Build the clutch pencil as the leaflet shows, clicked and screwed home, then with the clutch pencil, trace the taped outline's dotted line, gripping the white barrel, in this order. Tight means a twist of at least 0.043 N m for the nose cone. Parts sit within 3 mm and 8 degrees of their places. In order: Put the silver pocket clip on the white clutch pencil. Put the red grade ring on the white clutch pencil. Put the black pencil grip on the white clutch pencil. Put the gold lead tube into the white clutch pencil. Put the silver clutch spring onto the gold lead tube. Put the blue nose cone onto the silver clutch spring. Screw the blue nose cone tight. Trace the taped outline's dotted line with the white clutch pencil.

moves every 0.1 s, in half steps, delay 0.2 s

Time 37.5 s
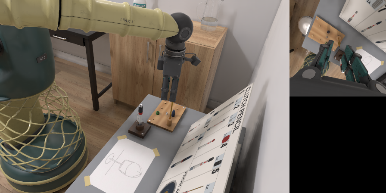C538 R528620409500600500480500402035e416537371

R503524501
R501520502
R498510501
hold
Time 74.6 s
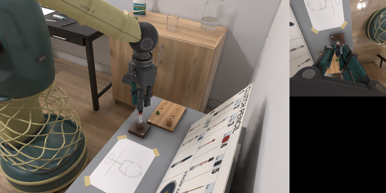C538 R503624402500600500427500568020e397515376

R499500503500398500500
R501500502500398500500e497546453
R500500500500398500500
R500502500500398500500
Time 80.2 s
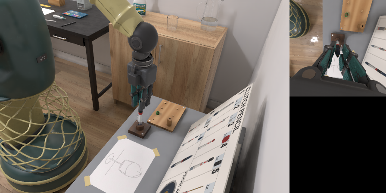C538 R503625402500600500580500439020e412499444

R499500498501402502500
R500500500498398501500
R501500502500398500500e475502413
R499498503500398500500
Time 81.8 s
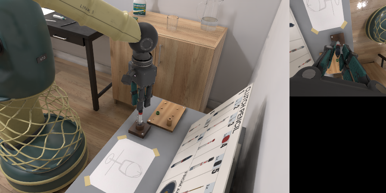C538 R503625402500600500435500576020e397512380

R500500500500398500500
R498500501498398501500e498544451
R498500501498398501500
R500500500500398500500
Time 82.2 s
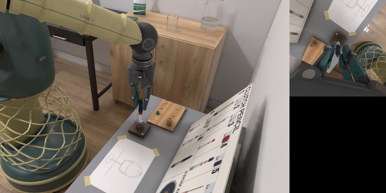C538 R503625402500600500400500509020e396521368

R500500500500398500500e499544463
R501500502500398500500
R501500502500398500500
R500500500500406500500e501538473
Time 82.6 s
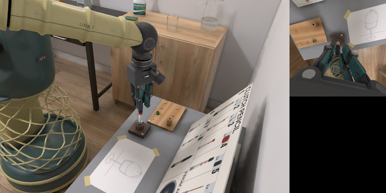C538 R503625402500600500422500437020e396530359

R498500501498442501500
R500500500500478500500
hold
hold
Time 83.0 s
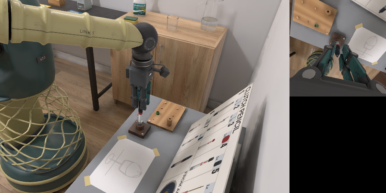C538 R503625401500600499466499406020e396537354

R500502500500502500480
hold
hold
hold
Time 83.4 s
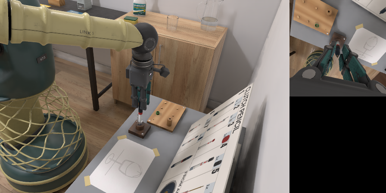C538 R503625401500600500466500406014e396538354

hold
hold
R501498502500546500500
R501498502500592500500e501468523
R499498503500608500500
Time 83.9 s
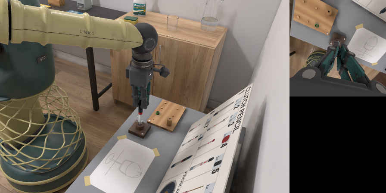C538 R503625402500600500463500407008e396538354

R498500501500608500500
R500498500500610500500e501458537
R501498502500610500500
R501498502500610500500
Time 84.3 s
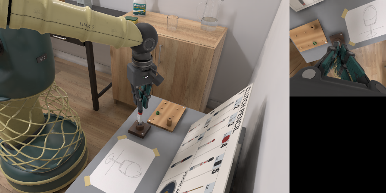C538 R503625402500600500407500463008e396529360

R501498502500610500500
R500498500500608500500e504458549
R500498500502608499500
R500500500501610497500
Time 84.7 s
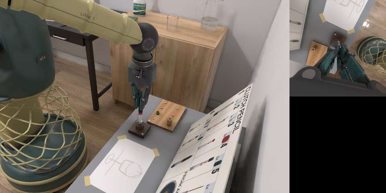C538 R503625402499600499410500544008e397519371

R501498502499610498500
R501498502500610500500e511460570
R500498500500610500500
R500500500500610500500
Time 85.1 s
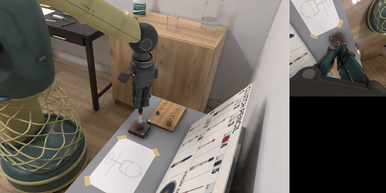C538 R503625402499600500472500596008e398510384

R501498502499606498500e514470577
R501498502499586498500
R500498500499566498500
R499498498500556500500
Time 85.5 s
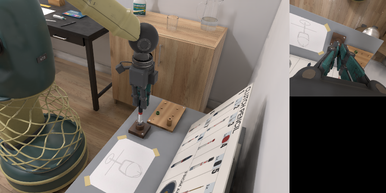C538 R503625402499600500549501587008e401502400

R500498500500550500500
R500498500499532498500
hold
hold
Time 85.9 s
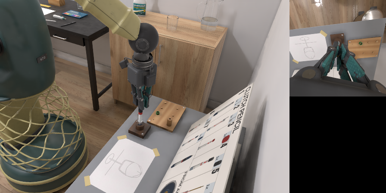C538 R503625402499600500579500561008e403500410

hold
hold
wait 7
R500498500500502500526
hold
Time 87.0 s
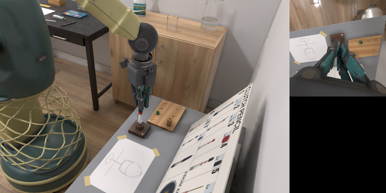C538 R503625402500600500580500560008e403499411

hold
hold
hold
hold
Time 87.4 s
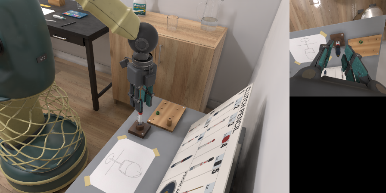C538 R503625402500600500580500560034e403499411

Re504498514
Re510494537
R501500502e515492555
Re516494563
Re516496563
